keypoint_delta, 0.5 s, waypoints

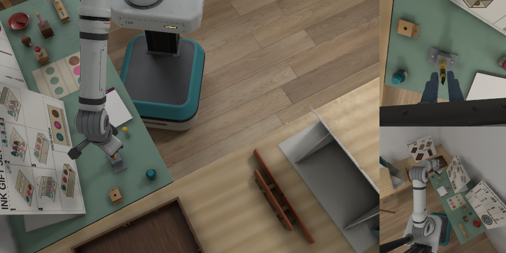R -249 1082 374, 0 100 0, -77 -1 64, 15. Base. Camera 1206, 0 92 38, 100 0 0

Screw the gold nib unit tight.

R499500500494500515510501484 B500500500
